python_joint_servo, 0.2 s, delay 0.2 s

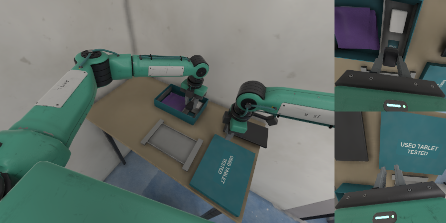R joints 94 36 -102 114 -92 79 -13, 505 -121 911, 0 0 -100, -100 -1 0, 21. L joints 87 20 -96 82 88 -83 43, 647 58 896, 0 1 -100, -32 -95 -1, 35. Torso joints 612. Base. Head 17 48. Camera 132 22 1402, 64 20 -74, 29 -96 0
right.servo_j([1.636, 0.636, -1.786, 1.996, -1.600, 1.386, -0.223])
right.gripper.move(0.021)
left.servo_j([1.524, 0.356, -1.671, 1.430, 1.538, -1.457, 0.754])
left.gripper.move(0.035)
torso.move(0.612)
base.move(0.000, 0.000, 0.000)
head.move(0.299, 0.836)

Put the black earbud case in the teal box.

left.servo_j([1.513, 0.346, -1.674, 1.429, 1.532, -1.442, 0.784])
left.gripper.move(0.025)
